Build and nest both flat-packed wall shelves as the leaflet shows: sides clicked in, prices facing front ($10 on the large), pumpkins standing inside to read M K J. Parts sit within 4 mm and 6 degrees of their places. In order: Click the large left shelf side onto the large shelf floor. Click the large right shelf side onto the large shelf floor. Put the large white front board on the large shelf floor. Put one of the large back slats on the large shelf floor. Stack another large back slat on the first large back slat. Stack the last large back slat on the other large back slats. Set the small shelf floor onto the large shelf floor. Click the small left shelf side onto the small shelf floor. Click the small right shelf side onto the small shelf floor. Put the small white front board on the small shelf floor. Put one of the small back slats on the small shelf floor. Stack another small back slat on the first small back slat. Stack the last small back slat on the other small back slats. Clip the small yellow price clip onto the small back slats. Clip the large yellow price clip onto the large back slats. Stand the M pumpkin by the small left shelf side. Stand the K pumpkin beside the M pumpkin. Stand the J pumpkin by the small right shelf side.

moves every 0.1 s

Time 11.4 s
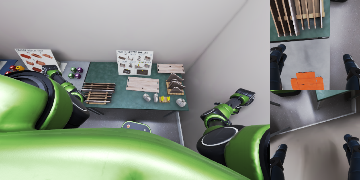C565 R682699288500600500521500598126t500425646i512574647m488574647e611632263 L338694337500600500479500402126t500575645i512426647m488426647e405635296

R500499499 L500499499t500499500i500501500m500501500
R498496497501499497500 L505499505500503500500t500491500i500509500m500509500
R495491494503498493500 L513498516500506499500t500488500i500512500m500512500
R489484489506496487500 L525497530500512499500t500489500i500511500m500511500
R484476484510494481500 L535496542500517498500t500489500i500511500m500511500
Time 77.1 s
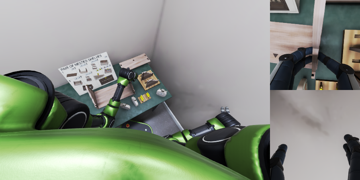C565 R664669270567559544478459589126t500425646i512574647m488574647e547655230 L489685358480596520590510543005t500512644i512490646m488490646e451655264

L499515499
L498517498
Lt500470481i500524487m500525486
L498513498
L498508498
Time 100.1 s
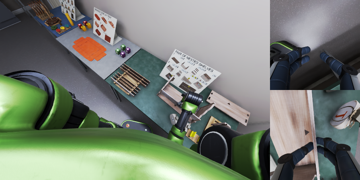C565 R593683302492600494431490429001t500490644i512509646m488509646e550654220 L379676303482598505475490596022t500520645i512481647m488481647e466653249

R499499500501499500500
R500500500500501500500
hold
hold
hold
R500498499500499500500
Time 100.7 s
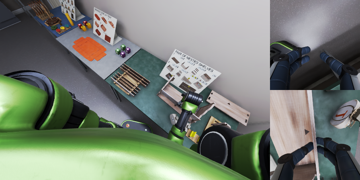C565 R593683303492600494430490429001t500490644i512509646m488509646e550654220 L379676303482598505475490596022t500520645i512481647m488481647e466653249

hold
hold
R500500499500501500500
hold
hold
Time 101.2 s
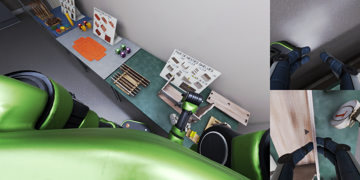C565 R593683303492600494430490429001t500490644i512509646m488509646e550654220 L379676303482598505475490596022t500520645i512481647m488481647e466653249

R500500499
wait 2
R500503499
R500506499
R500509499
R501509499
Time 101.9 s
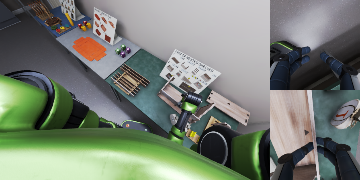C565 R593685302492600494430490429001t500490644i512509646m488509646e550654219 L379676303482598505475490596022t500520645i512481647m488481647e466653249

R501506499
hold
R500501499
hold
Rt500516492m500483491
hold
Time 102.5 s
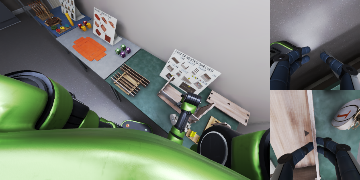C565 R593686302492600494430490429001t500490644i512509645m488508646e550654219 L379676303482598505475490596022t500520645i512481647m488481647e466653249

R500505499
R500516499
R500525499
R500529499
R500527499
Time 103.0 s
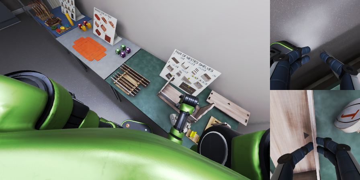C565 R593694302492599494430490429001t500490644i512508645m488508646e549654217 L379676303482598505475490596022t500520645i512481647m488481647e466653249

R500522499
R500515499
hold
hold
R500501499
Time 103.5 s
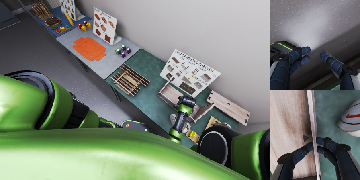C565 R593699302492600494430490429001t500490644i512508645m488508646e548654216 L379676303482598505475490596022t500520645i512481647m488481647e466653249

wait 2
Rt500509497i500492497m500491497
Rt500500501i500499500m500499500
Rt500499500i500501500m500501500
Rt500498499i500503499m500503499
Rt500498499i500503499
Ri500502500m500502500
R500500500
Rt500498501i500502501m500502501
Rm500502501
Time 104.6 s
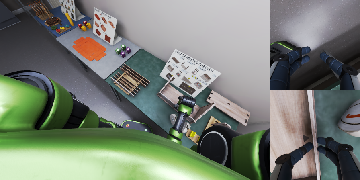C565 R593699302492600494430490429010t500486645i512513646m488513646e548654216 L379676303482598505475490596022t500520645i512481647m488481647e466653249

Rt500498501i500502501
Rm500502500
Rt500499500
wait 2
R500487499
R497475501
R484468511501501500500
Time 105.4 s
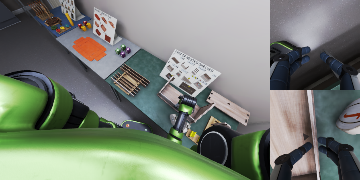C565 R593695303492600494430490429013t500484645i512514647m488515647e548654217 L379676303482598505475490596022t500520645i512481647m488481647e466653249

R469471523
R455481534502502500500
R446490540502502501500
R442496544502502501500
R440499545502502502500
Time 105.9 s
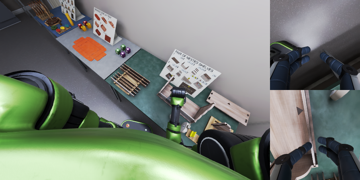C565 R574689317492600497428492431013t500484645i512514647m488515647e555655223 L379676303482598505475490596022t500520645i512481647m488481647e466653249

R440500545502503501500
R439500545502503502500
R439499544502503501500
R440499544503502502500
R440499545503502501500
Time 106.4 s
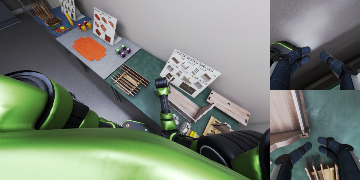C565 R550689335491600500426493433013t500484645i512514647m488515647e556655240 L379676303482598505475490596022t500520645i512481647m488481647e467653249

R440499545503502502500
R440499545502502502500
R440499544502503502500
R440499544502503501500
R440499544503502501500
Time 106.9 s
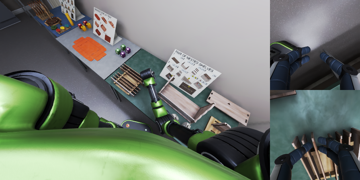C565 R526689354490599502424494436013t500484645i512514647m488515647e548651260 L379676303482598505475490596022t500520645i512481647m488481647e467653249

R440499544503502501500
R440499544503502502500
R440499544503503502500
R442499543
R449498538503502501500
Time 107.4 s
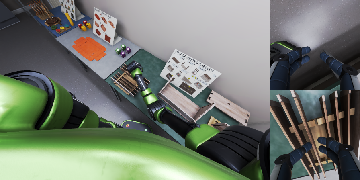C565 R502689372488599506422494438013t500484645i512514647m488515647e535640279 L379676303482598505475490596022t500520645i512481647m488481647e467653248

R458498531
R473498519
hold
hold
hold
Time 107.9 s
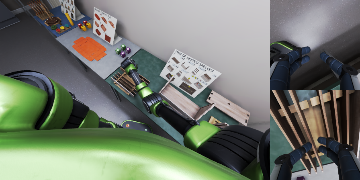C565 R493689379488599507421495438013t500484645i512514647m488515647e527632288 L379676303482598505475490596022t500520645i512481647m488481647e467653248

hold
hold
B502496504
B506486514
B513471528
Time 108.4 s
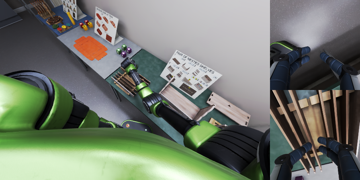C565 R494689379488599508421496438013t500484645i512514647m488515647e529632287 L381676303483598505475490596022t500520645i512481647m488481647e468653249

B519459540
B522452547
B522451548
B520457543
B515468532
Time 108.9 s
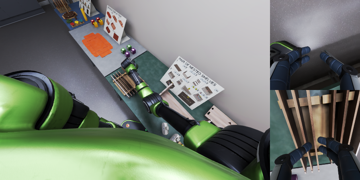C565 R492689379487599508421495438013t500484645i512514647m488515647e523632287 L378675303481598505475490596022t500520645i512481647m488481647e463653248

B508483518
hold
hold
hold
hold
